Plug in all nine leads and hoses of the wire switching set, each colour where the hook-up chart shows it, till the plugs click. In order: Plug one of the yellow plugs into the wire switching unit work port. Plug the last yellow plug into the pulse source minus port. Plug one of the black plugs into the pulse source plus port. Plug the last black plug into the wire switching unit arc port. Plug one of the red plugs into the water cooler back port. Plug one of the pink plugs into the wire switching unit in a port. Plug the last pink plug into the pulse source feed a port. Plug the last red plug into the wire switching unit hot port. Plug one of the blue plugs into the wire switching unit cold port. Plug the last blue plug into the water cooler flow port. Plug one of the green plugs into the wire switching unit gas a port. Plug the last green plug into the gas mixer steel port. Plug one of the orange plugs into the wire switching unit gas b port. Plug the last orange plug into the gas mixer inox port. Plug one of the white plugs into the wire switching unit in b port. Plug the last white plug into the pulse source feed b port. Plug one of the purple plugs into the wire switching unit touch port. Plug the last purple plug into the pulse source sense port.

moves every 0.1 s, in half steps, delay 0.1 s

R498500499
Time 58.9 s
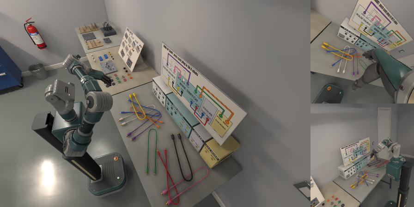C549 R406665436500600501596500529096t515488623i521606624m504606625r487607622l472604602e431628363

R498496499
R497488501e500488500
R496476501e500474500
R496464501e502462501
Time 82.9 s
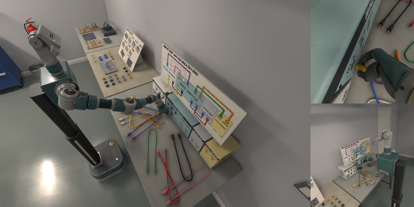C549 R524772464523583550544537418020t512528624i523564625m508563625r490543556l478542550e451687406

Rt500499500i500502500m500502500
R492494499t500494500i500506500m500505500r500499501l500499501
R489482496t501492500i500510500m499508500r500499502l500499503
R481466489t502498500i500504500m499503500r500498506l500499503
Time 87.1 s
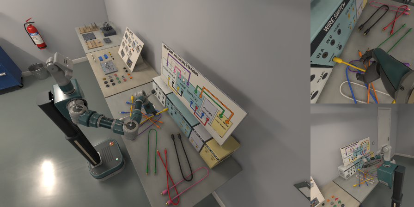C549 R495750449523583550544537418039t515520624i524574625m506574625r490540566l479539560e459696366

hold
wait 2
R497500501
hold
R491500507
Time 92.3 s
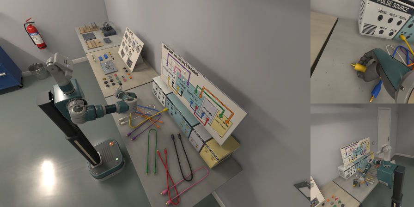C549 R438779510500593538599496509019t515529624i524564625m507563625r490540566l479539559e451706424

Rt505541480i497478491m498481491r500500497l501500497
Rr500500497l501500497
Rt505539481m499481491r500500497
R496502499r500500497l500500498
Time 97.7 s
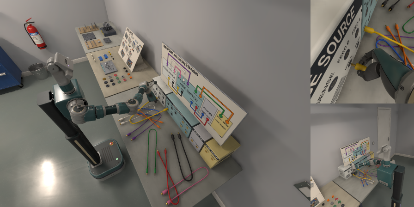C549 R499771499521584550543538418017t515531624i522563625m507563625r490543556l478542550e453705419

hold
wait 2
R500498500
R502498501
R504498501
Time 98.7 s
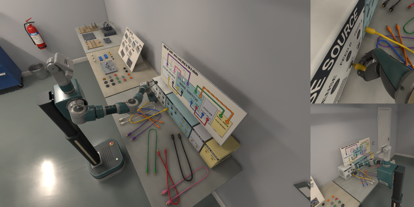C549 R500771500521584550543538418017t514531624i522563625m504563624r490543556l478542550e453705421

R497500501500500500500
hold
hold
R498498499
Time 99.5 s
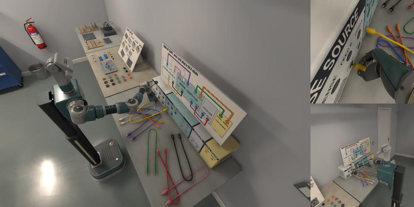C549 R500771500521584550543538418017t514531624i522563625m503563624r490543556l478542550e453705421

R480496490
R481496489501502498500
Rt506538481
R497498501
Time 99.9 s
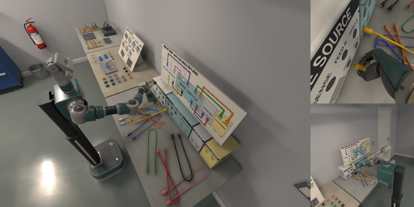C549 R498771498523583550543538418017t514531624i522563625m503563624r490543556l478542550e454705418

R502500505
R502500505
hold
R500498500
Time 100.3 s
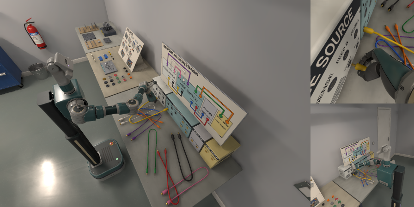C549 R498771499523583550543538418017t514531624i522563625m503563624r490543556l478542550e454705419

hold
hold
Rt505538481
hold
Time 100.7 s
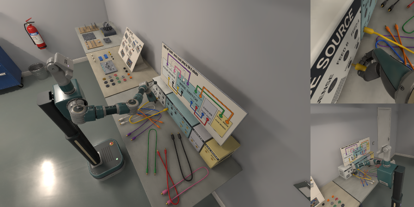C549 R499771499523583550543538418017t514531624i522563625m503563624r490543556l478542550e454705419

R499498504
R502498507
R504498506
R507500505
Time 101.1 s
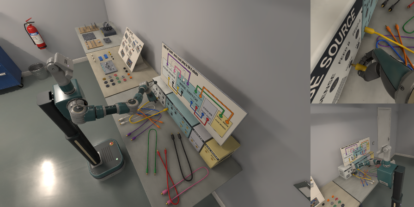C549 R499771500523583550543538418017t513531624i522563625m503563625r490543556l478542550e453705420

R509500505501498498500
R509500505
R507498503501496498500
R507498505
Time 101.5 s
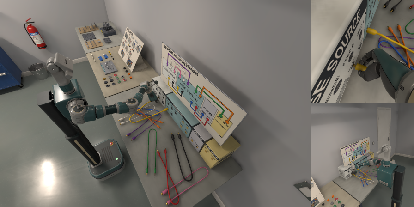C549 R501771501523583551544538419017t512531624i522563625m503563625r490543556l478542550e453705421

R507498505501498498500
hold
R499500502501500498500
hold
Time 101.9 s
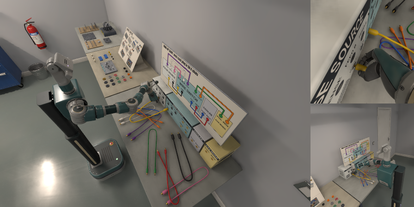C549 R503771501522583551546538419017t512531624i522563625m503563625r490543556l478542550e452705421

R497498501
hold
R501498503
R507498505
R511498506
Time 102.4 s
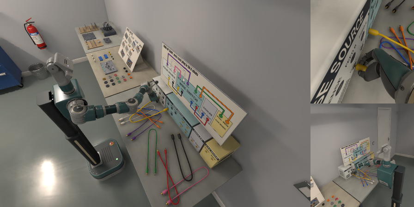C549 R503771501523583551546537419017t511531624i521563625m503563625r490543556l478542550e452705421

R512498507501500498500
R515498510
R519498511
R521498512t510539481i499479492
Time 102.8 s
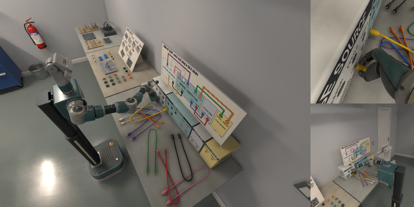C549 R504771501522583551546537419016t509531623i521563625m503563625r490543556l478542550e451705423

hold
R517500511
hold
hold
R504498501501500498500
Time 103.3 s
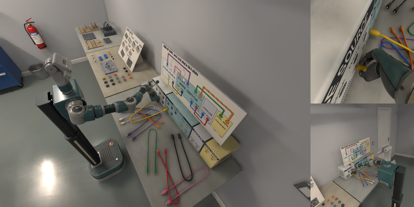C549 R504771502522583551546537419016t508532623i521563625m502563625r490543556l478542550e451705425

R493496495t509531487i500484494m502485493
R493498495t502511497i500494498m501495498
R494496498t498500500i499500500m499500500
Rt498499500i499501500m499501500
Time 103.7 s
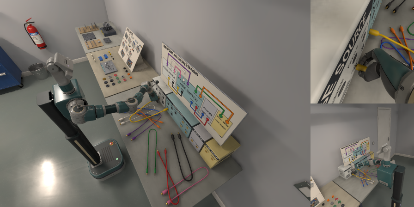C549 R504771501523583551546537419017t510531624i522563625m503563625r490543556l478542550e452705422

Rt499499499i499502500m499502500
Rt499499499i500502500m500502500
Rt501494500i500506500m500506500r500499501l500499501
Rt504493501i501507500m502507500r500499502l501497503
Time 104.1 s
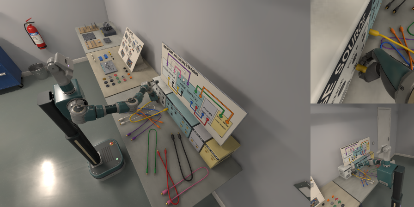C549 R504771501523583551546537419023t508528623i521566625m502566625r490543556l478542550e452705422

Rt505495501i502504500m503504500r500498506l500499504
Rt504499500m503500500r500499504l500499503
Rt503500500i502499500m502499500r500499506l501499506
Rr500499505l501499504
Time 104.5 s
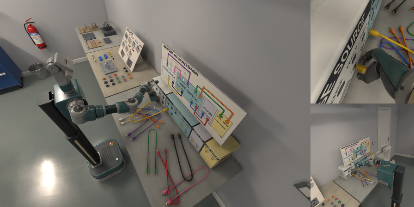C549 R504771501523583551546537419034t513522624i523571625m505572625r490541560l478540554e452705422

R496500500t501500500m501500500l501500504
R492500499501502498500r500500502
R490500498501504498500
R490500498501504498500
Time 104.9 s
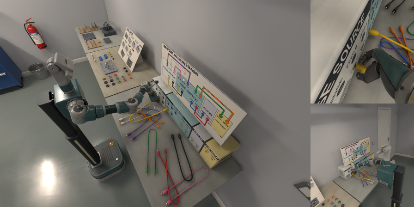C549 R503771501524583551546537419033t514522624i524571625m506571625r490540565l479539559e452705421

R490500498501504496500
hold
hold
hold
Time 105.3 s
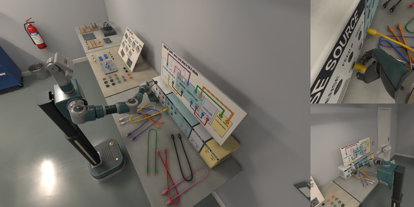C549 R502771501526582551544537418033t514522624i524571625m506571625r490540566l479539559e453705421

Rt501504500i500495500m500495500
R496498500
Rt500504500i500495500m500495500
Rt500503500i500495500m500495500
Rt500503500i500495500m500499500
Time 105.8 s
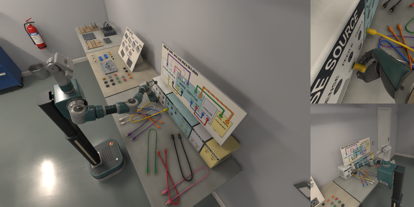C549 R502771501526582551544537418025t515526624i524566625m506567625r490540566l479539559e453705421

Rt500503501i500499500
Rt500504500
Rt501513496i499491497m500492497r500500499l500500499
Rt503527489i497482494m499484493r500500497l500500497
Rt505537482i496477491m499478490
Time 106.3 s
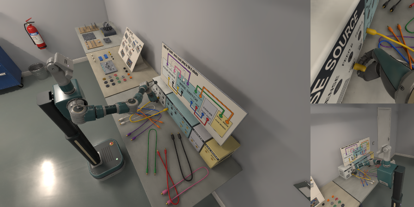C549 R502771501526582551544537418019t515530624i524564625m507565625r490540565l479539559e453705421

Rm499480491r500500497l501500497
Rt505537482i497478491m498480491r500500497l501501498
Rt505537481l501501498
Rm498480490r500500497l500500498
